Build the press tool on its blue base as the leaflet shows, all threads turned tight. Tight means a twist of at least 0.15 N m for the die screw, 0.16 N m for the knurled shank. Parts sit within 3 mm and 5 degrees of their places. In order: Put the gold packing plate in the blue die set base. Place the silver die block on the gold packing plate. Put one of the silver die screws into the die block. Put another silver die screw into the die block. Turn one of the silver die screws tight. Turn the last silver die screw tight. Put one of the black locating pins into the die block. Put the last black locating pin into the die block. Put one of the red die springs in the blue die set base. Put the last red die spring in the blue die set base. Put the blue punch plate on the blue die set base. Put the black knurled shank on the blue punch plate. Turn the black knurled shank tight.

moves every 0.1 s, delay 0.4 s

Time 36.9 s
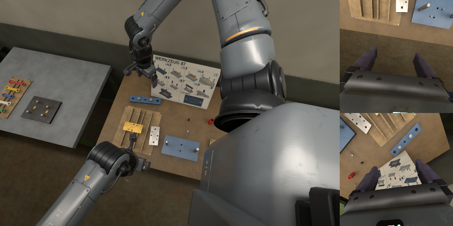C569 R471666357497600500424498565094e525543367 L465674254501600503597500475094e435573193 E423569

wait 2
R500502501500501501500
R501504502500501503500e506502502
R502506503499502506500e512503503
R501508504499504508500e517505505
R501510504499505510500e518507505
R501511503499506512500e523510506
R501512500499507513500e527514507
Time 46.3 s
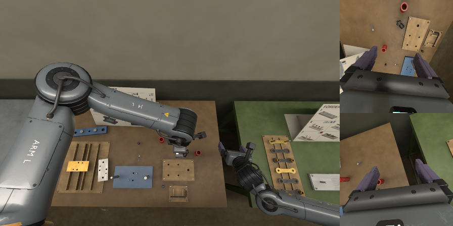C570 R575684272509578562599500486094e640601209 L510673271503600500498500400094e443573286 E500569

hold
L500501500499498499500
L499502500498495498500
L498503501497491498500
L498505501496488497500
L497506501494485495500e478518498
L494507502493481495500e471520497
L491510503492478495500e469521495
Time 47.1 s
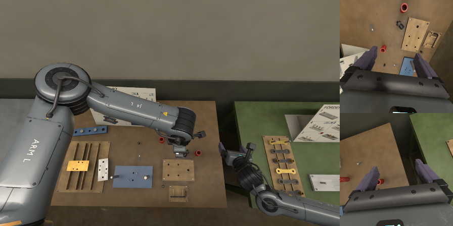C570 R575684272509578562599500486094e640601208 L510673271504600499501498400094e441574286 E500569

L489511504491475495500e465523492
L486513506490473495500e462523489
L481516507489470495500e458524485
L475518507489467496500e455526480
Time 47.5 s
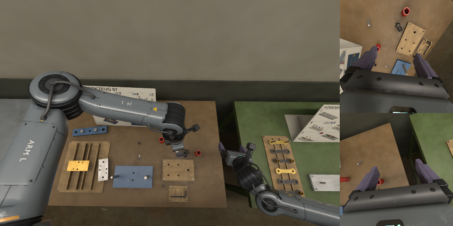C570 R575684272509578562599500486094e640601208 L508676272512599492524489404094e432580285 E500569

L470520507489466497500e454525475
L463522507488465499500e454522471
L456524507487463500500e454520466
L450526505488462501500e454517462
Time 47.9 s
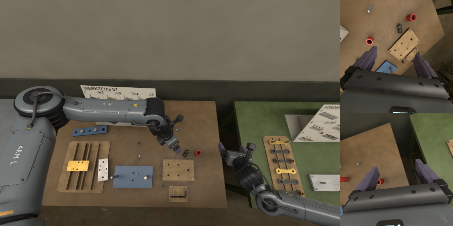C570 R575684272509578562599500486094e640601208 L501682274524596484560473425094e416591281 E500569

L443528501488462502500e455512458
L436527498489462504500e457507456
L429526495490462506500e459501454
L425524490490463506500e463496453
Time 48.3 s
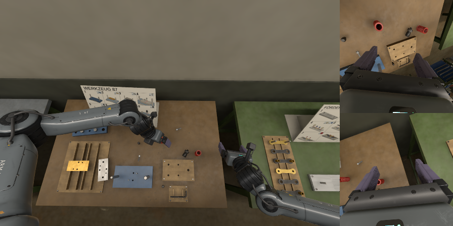C570 R575684272509578562599500486094e640601208 L485692278535592483588461473094e395601268 E500569

L422521486491464507500e467490454
L420518483492466509500e471486456
L419513480493468509500e474482458
L420508478494470510500e477477461
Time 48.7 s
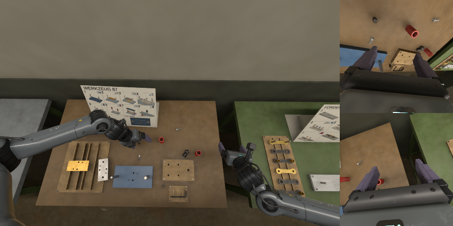C570 R575684272509578562599500486094e640601208 L457703277538592490588467534094e376604248 E500569

L422503476495473510500e482477465
L427499477497476510500
L432496476497478510500
L438493478498480510500
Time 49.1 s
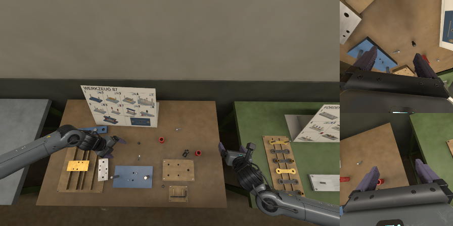C570 R575684272509578562599500486094e640601208 L421712269530595496560484578094e363598228 E500569

L445491481499483509500
L453490483499486508500
L462490486499489507500
L471491489499492505500
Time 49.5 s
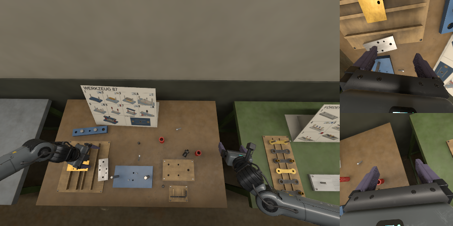C570 R575684272509578562599500486094e640601208 L388711258516599499527496596094e356587214 E500569

L479493492500494504500
L487496495
L495499498500499501500
hold
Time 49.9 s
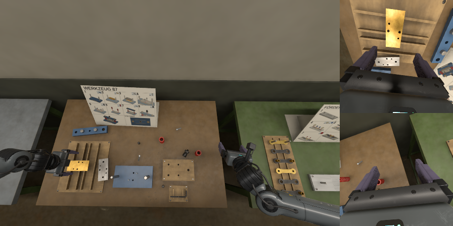C570 R575684272509578562599500486094e640601208 L365707250503600500504500600094e353576206 E500569

hold
hold
L501509500500500500485
L501519500500500500482
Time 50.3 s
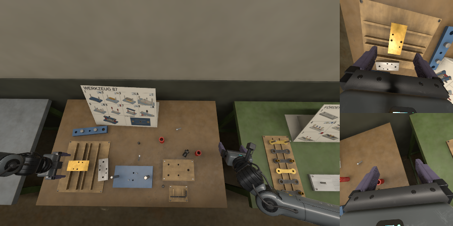C570 R575684272509578562599500486094e640601208 L360705248500600500499500600094e353574205 E500569

L501529500
L500534499
L500530500
L500521500
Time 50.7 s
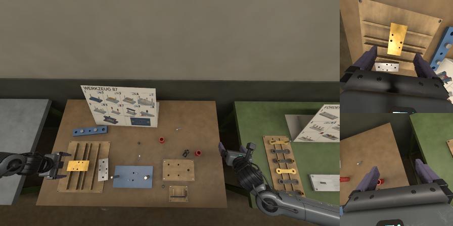C570 R575684272509578562599500486094e640601208 L361708248500600500499500600094e353575206 E500569

L500510500
hold
hold
L500507500
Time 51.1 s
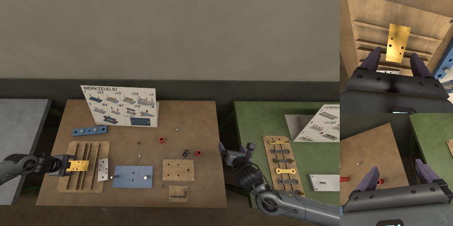C570 R575684272510578562599500485094e640601208 L361721248500600500499500600076e355585210 E500569

L500515499
L501518499
L500517500
L500514501
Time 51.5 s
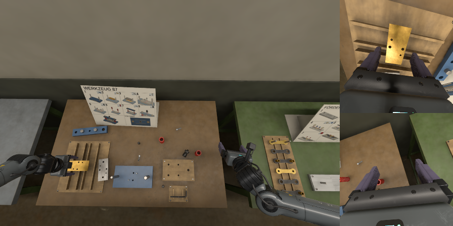C570 R575684272509578562599500486094e640601208 L361723248500600500499500600076e356587211 E500569

L501512500
L500507499
hold
hold
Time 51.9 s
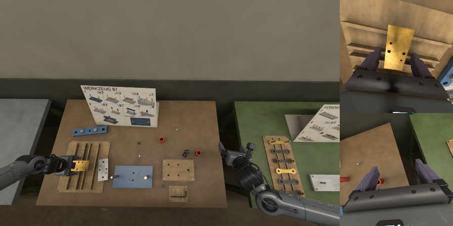C570 R575684272509578562599500486094e640601208 L361731248500600500499500600076e358594214 E500569

hold
L500500500501500500460
L500500500501500500460
L500500500500500500460
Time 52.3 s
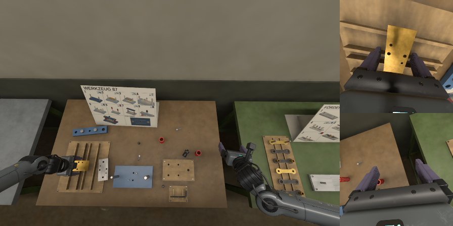C570 R575684272509578562599500486094e640601208 L361733248500600500499500600076e358596214 E500569

hold
hold
L500500500500500500460
L500500500500500500490
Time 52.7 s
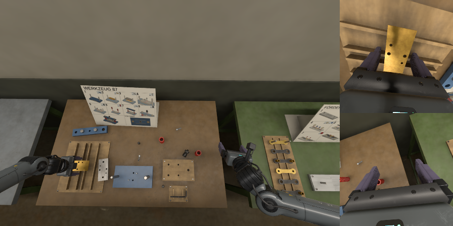C570 R575684272509578562599500486094e640601208 L361733248500600501499499600076e358596214 E500569

L500500500500500500490
L500500500500500500490
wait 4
L503488501
L510479501
L527482504
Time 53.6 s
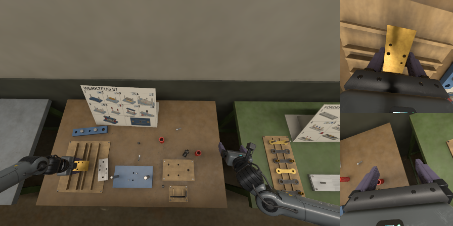C570 R575684272509578562599500486094e640601208 L361733248500600501499499600058e358596214 E500569

L547490506
L559496507
L560498506
L560498505499501499500
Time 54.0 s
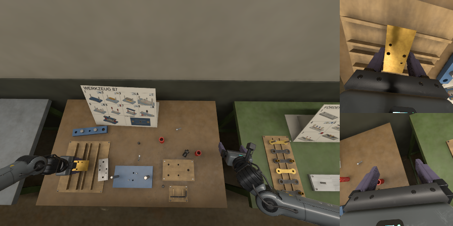C570 R575684272509578562599500486094e640601208 L364727248499600501499499600058e357592213 E500569

L561498504
L560498502
L560498499
L560498497
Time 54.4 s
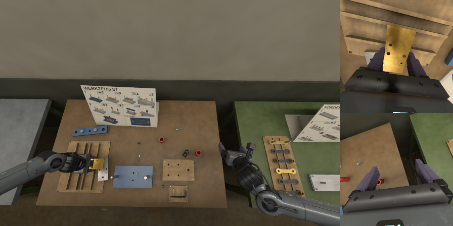C570 R575684272509578562599500486094e640601208 L390726251500600501499499600058e358595215 E500569

L560498495500501500500
L559498490
L554498483
L539499469
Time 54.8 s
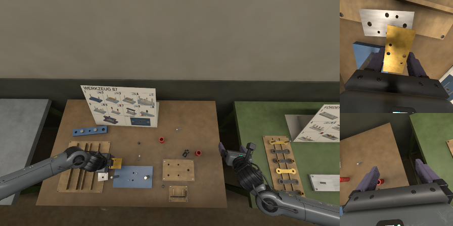C570 R575684272510578562599500485094e640601208 L417725251500600500500500600058e364606221 E500569

L522502459
L508508467
L502512484
L500509495
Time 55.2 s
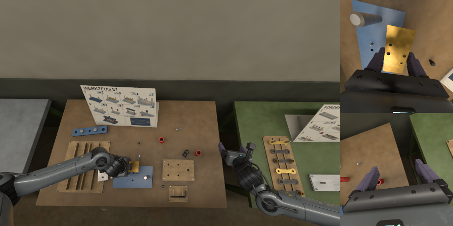C570 R575684272510578562599499485094e640601208 L441725245500600500501500600058e374619226 E500569

L500504497
L500502498
hold
hold
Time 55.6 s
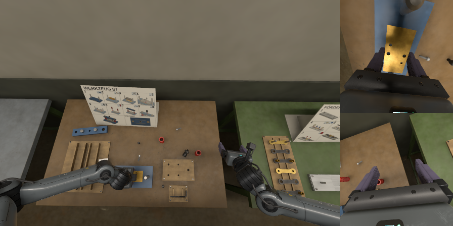C570 R575684272509578562599500486094e640601208 L445728234500600500501500600058e375623222 E500569

hold
L499500500
L499503500
L499504500
L500504500
L500504500
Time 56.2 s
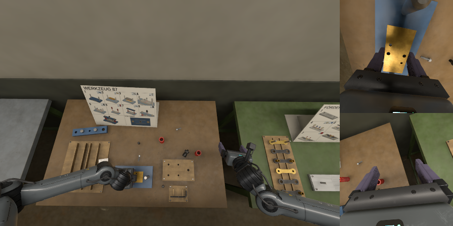C570 R575684272509578562599500486094e640601208 L445729233500600500501500600058e376623222 E500569

L500504500
L500504501
L500504501
L500504500
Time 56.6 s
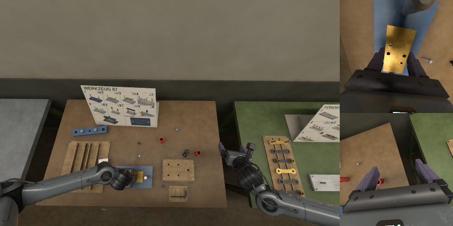C570 R575684272509578562599500486094e640601208 L445731233500600500501500600058e376624222 E500569

L500505500
L500504500
hold
hold
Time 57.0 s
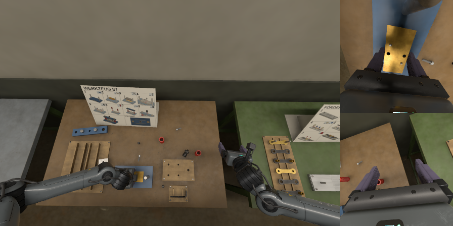C570 R575684272509578562599500486094e640601208 L445734233500600500501500600058e377625222 E500569

L500499500500500500500
hold
hold
hold
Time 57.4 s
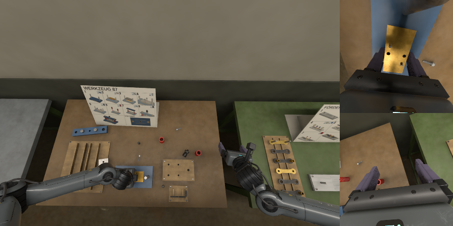C570 R575684272509578562599500486094e640601208 L445735233500600500501500600058e377625221 E500569

L500500500500500500510
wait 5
L500496501
L500487501
L497476505500496500500
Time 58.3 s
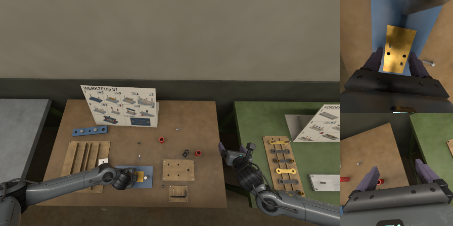C570 R575684272509578562599500486094e640601208 L445735233500600500501500600068e377625221 E500569

L491467515500487500500
L484466523500476500500
L474475527499467500500
L466486525499461500503
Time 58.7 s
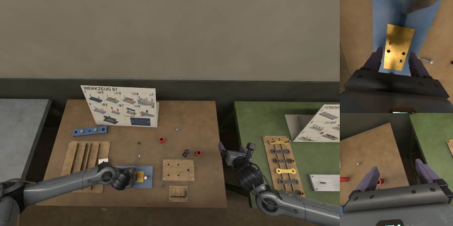C570 R575684272509578562599500486094e640601208 L445731234500600500500500600068e376624221 E500569

L462494521499458500500
L460498515500457500500
L459500510500458500500
L458501503500458500500e486477489
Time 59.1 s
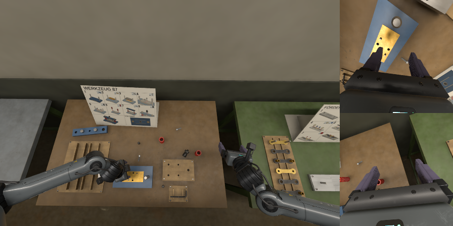C570 R575684272509578562599500486094e640601208 L436718244501600500460500592068e371617221 E500569

L459502498500458500500e486475489
L460505492500460500500
L463511485500466500500
L471517483500474500500
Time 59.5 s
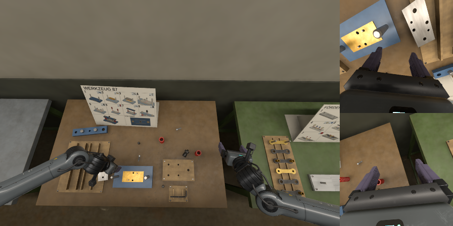C570 R575684272509578562599500486094e640601208 L418717250500600500413500549071e364609216 E500569

L484520489500486500500
L496518496500496500500
L500509499
L500502500500500500500
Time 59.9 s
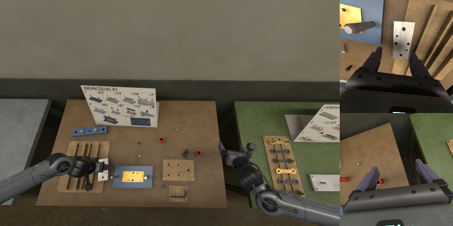C570 R575684272509578562599500486094e640601208 L401721245500600500400500494071e359599210 E500569

hold
hold
hold
L500507500
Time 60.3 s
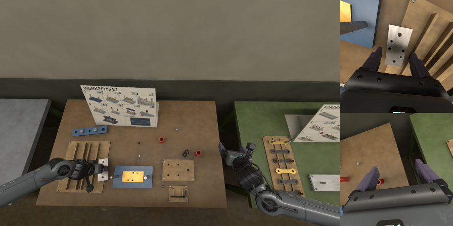C570 R575684272509578562599500486094e640601208 L398727243500600500401500486071e360601209 E500569

L501515500
L501518500
L500516500500500501500
L500514500
L501512500
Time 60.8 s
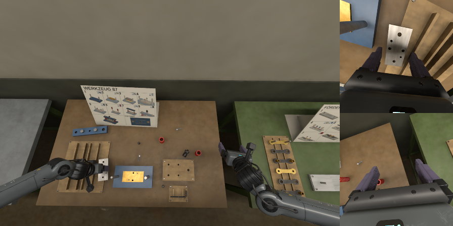C570 R575684272509578562599500486094e640601208 L398728243500600500401500486071e360602209 E500569

L499507500
hold
L500500500
hold
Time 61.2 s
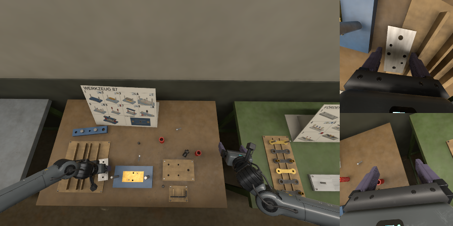C570 R575684272509578562599500486094e640601208 L399735243500600500401500486071e363608209 E500569

L500500500500500500460
L500500500500500500460
L500500500500500500460
hold
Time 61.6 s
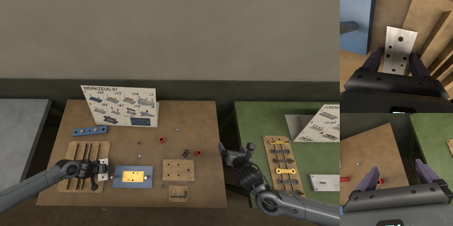C570 R575684272509578562599500486094e640601208 L399737243499600500401499486071e363609209 E500569

hold
L501500500500500499460
L501500500500500499490
L501500500500500500490
L501500500500500500490
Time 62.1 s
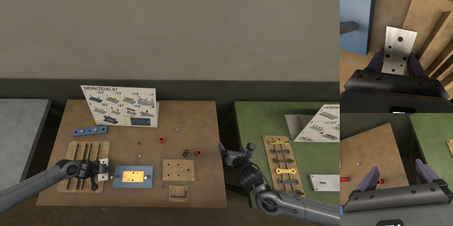C570 R575684272509578562599500486094e640601208 L399737243499600500401499486058e363609209 E500569

hold
hold
hold
hold
